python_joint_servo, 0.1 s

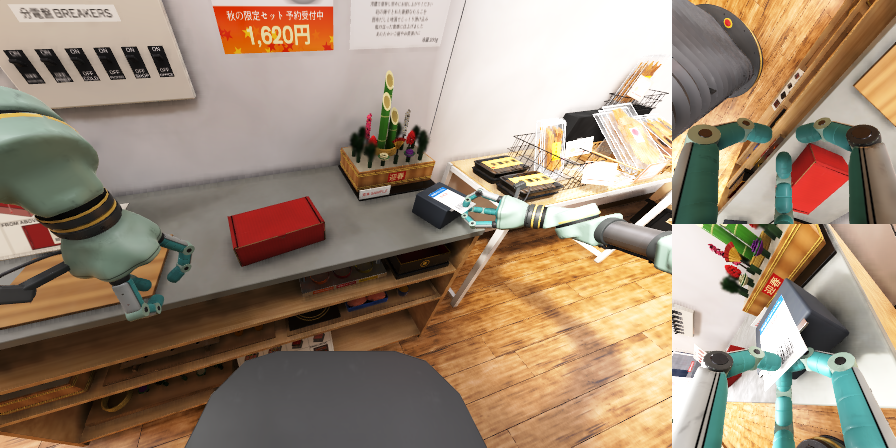R joints 88 61 -114 66 -5 47 -117, 651 -375 69, 64 69 -34, -23 -25 -94, 2, tips 0 -12 133, 7 3 134, -6 4 134. L joints 102 63 -72 139 -115 132 114, 313 273 175, 5 1 -100, 13 99 2, 30, tips 0 23 133, 20 -11 133, -20 -12 133. Torso joints 255. Base. Head 0 42. Camera 109 -1 498, 74 0 -67, 0 -100 0
right.servo_j([1.535, 1.066, -1.993, 1.159, -0.089, 0.826, -2.036])
right.gripper.move(0.002)
right.move_thumb(0.000, -0.012, 0.133)
right.move_index(0.007, 0.003, 0.134)
right.move_middle(-0.006, 0.004, 0.134)
left.servo_j([1.788, 1.098, -1.255, 2.424, -2.003, 2.295, 1.991])
left.gripper.move(0.030)
left.move_thumb(0.000, 0.023, 0.133)
left.move_index(0.020, -0.011, 0.133)
left.move_middle(-0.020, -0.012, 0.133)
torso.move(0.255)
base.move(0.000, 0.000, 0.000)
head.move(-0.002, 0.731)

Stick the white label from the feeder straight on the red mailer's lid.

right.servo_j([1.535, 1.065, -1.993, 1.159, -0.089, 0.825, -2.036])
right.gripper.move(0.000)
right.move_thumb(0.000, -0.006, 0.130)
right.move_index(0.001, 0.000, 0.128)
right.move_middle(-0.003, 0.001, 0.129)
